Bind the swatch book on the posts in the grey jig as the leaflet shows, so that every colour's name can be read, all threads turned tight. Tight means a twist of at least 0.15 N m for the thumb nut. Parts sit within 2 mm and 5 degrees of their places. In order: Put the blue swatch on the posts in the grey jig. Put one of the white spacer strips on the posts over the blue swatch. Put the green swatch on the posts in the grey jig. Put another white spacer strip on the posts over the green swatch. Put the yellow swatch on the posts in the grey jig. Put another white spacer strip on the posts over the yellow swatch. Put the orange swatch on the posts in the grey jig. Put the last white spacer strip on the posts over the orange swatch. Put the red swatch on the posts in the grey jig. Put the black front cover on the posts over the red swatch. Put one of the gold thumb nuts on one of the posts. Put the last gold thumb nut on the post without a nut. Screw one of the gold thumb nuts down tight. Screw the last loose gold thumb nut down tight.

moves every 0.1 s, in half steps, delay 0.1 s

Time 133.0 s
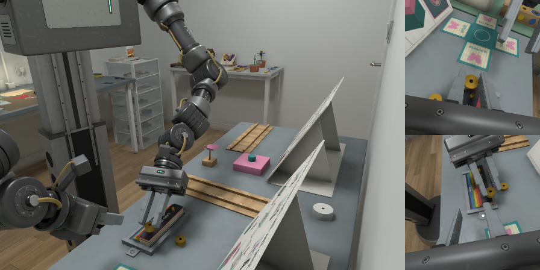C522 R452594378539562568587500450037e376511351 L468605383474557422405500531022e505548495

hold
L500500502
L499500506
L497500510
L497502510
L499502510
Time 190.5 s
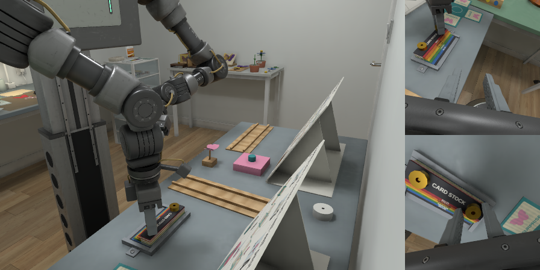C522 R468612390500600500537500407032e426501372 L453591444474557422405500531038e510550551

R500500500500394500500e500500500
R500500500500392500500e496504499
R498500500500392500500
R498500500500400500500
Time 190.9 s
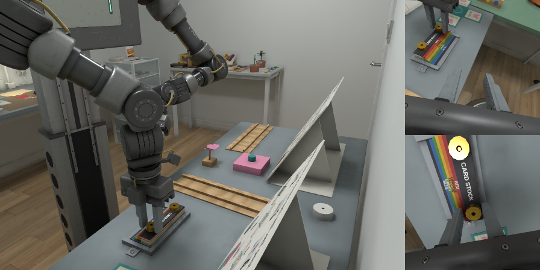C522 R468612390500600500592500461032e425502372 L453591445474557422405500531038e510550551

R500498500500436500500
hold
R500500500
hold
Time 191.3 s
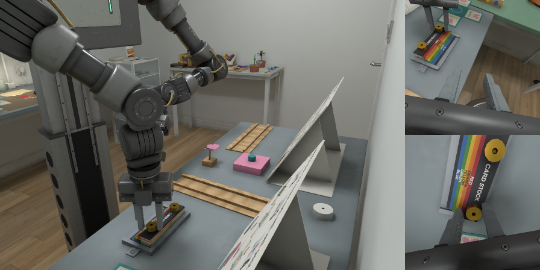C522 R468612390500600500600500498032e427499372 L453591445474557422405500531038e510550551

R500500500500500500485
hold
hold
hold
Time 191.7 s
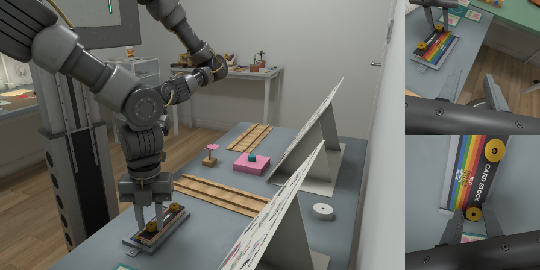C522 R468612390500600500600500498025e428499372 L453591444474558422405500531038e510550551

hold
hold
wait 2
R500500500500544500500
R500500500500588500500
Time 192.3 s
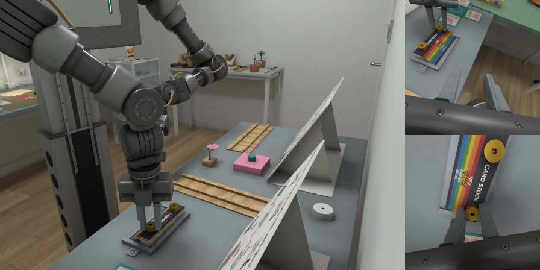C522 R468612390500600500600500495023e428499372 L453591444474557422405500531038e510550551

R498500500502604500500
R500500500502606500500
R500500500500606500500
R500500500498604500500
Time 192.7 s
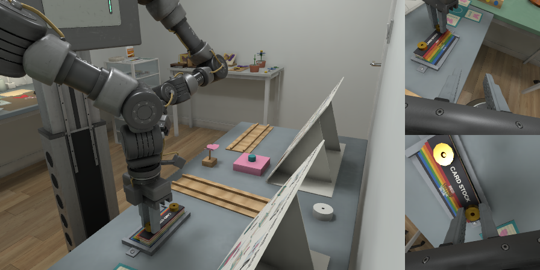C522 R468612390500600500568500427023e423505371 L453591444474558422405500531038e510550551

R500500502500606500500
R500500500500606500500
R500502502500606500500
R500500502500604500500
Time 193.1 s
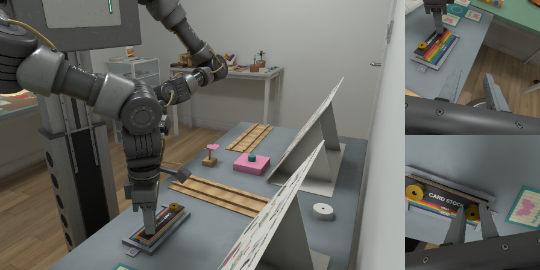C522 R468612390500600500496500400022e419511371 L453591444474558422405500531038e510550551

R500500502500606500500
R500502502500606500500
R500502502500604500500
R500500502500604500500
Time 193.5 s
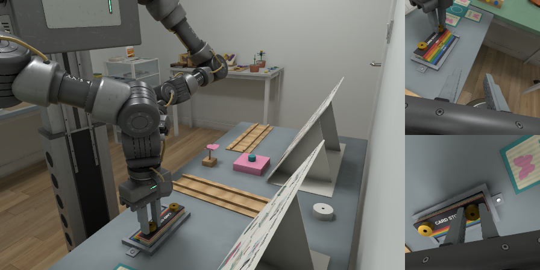C522 R468612390500600500427500432022e416517372 L453591444474558422405500531038e510550551

R500500504500606500500
R500502504500606500500e497510504
R500502504500604500500e502502502
R500500504500606500500e502500502
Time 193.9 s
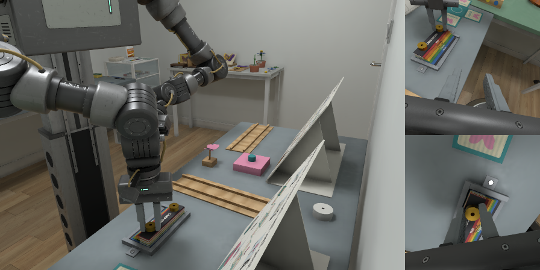C522 R468612390500600500400500503022e414521373 L453591444474558422405500531038e510550551

R500500504500606500500e502500502
R502502504500606500500e502502504
R502500504500604500500e502500502
R502500504500606500500e502500502
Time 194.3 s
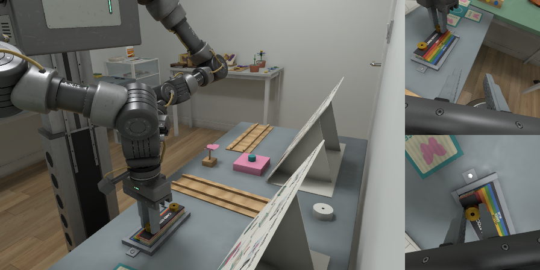C522 R468612390500600500432500573022e414521373 L453591444474558422405500531038e510550551

R502502504500606500500e502500502
R500502504500608500500e500498500
R500502502500604500500e500502502
R500502502500604500500e500500500
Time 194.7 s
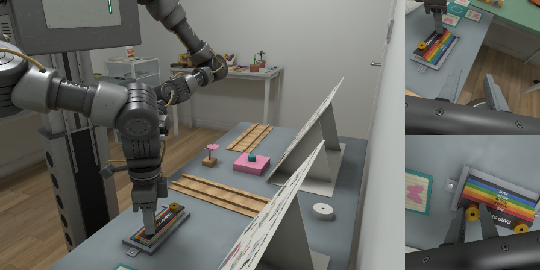C522 R468612390500600500504500600022e414521373 L453591444474558422405500531038e510550551

R500502502498606500500
R500502502498598500500
R500502502500562500500
R500502502500522500510
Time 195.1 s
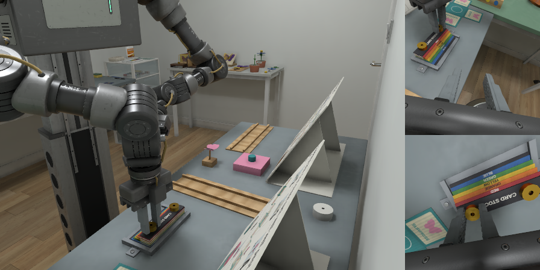C522 R468612390500600500569500572023e414523374 L453591444474558422405500531038e510550551

R500500502500504500509
hold
R500500500
R500500498500492500500
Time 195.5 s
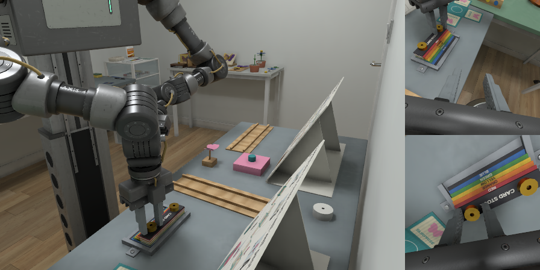C522 R468612391500600500572500569031e413524374 L453591445474557422405500531038e510550551

R500500498500456500500e505484493
R500500500500416500500
R500500500500398500500
R500500502500394500500
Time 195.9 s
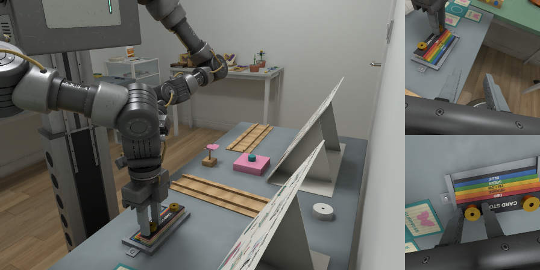C522 R468612390500600500538500593031e414522373 L453591444474557422405500531038e510550551

R500498500500394500500e513470490
R500500500500394500500
R500500498500394500500
R500500500500396500500
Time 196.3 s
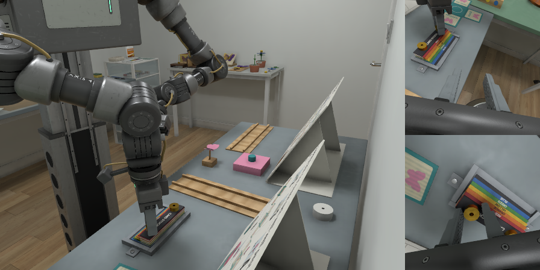C522 R468613390500600499461501592031e417516372 L453591444474557422405500531038e510550551

R500498500500396500500
R500498500500394502500e520468500
R500498500500392502500
R500500500500392500500
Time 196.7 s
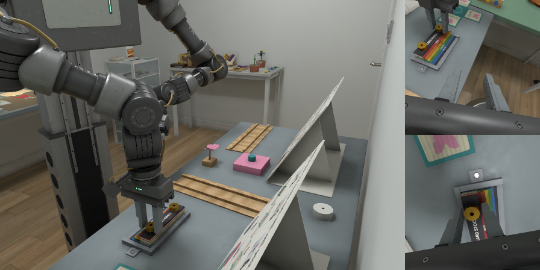C522 R468612390500600499407500538031e420511371 L453591444474558422405500531038e510550551

R500500500502394500500
R500500500500394500500e519470504
R500500500500394500500
R500498500500394500500e510482503
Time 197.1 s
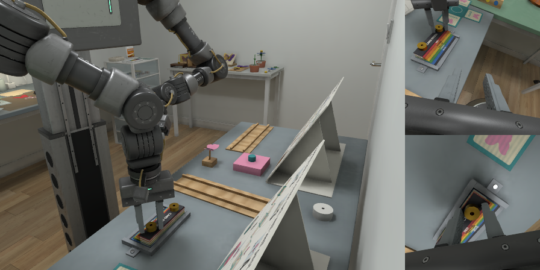C522 R468613390500600500412500452031e425503372 L453591444474558422405500531038e510550551

R500498500500394500500e502498500
R500500500500394500500
R500500500500396500500e502496500
R500500500500394500500e500504500
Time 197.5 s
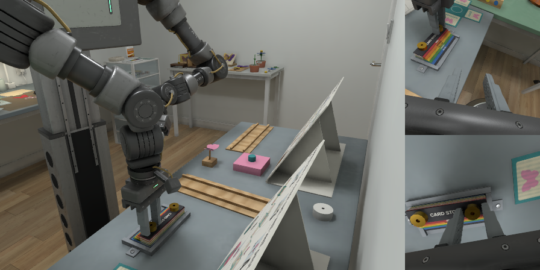C522 R468612390500600499462500407031e426502372 L453591444474557422405500531038e510550551

R498500500500392502500e496506499
R500500500502392500500e498502498
R500500500502396500500e500500500
R500500500500394500500e500500500
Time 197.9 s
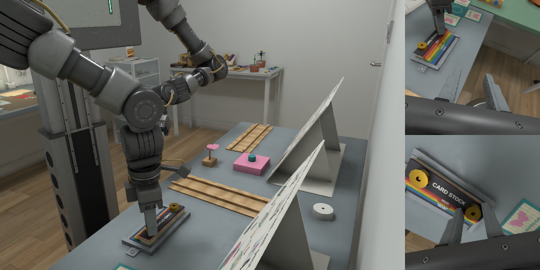C522 R468612390500600500539500408031e426502372 L453591444474557422405500531038e510550551

R500500500500392500500e500504500
R500500500500392500500e500498500
R500500500500394500500
R500500502500400500500
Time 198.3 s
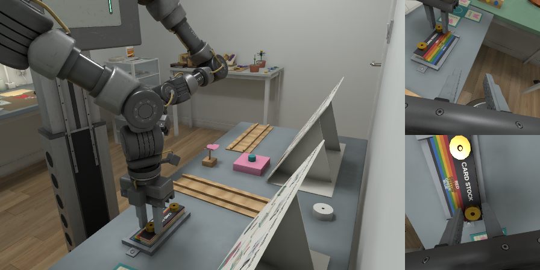C522 R468612390500600500593500463031e426502372 L453591444474557422405500531038e510550551

R500498500500438500500
R498498500500476500500
R498500500
hold
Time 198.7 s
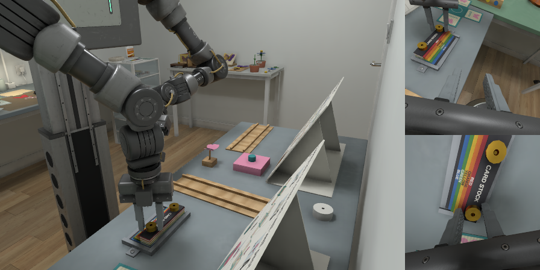C522 R468612391500600500600500501031e428499373 L453591445474557422405500531038e510550551

R500500498500502500486
hold
hold
hold
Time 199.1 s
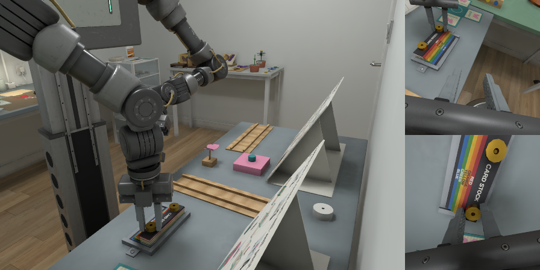C522 R468612390500600500600500500023e428499373 L453591444474557422405500531038e510550551

hold
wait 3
R500500500500544500500
R500500500500586500500
R500500500500604500500
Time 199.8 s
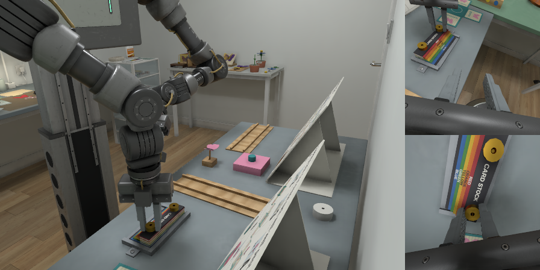C522 R468612390500600500599500488022e427500372 L453591445474557422405500531038e510550551

R500500500500606500500
R500500502500608500500
R500500502500606500500
R500500502500604500500
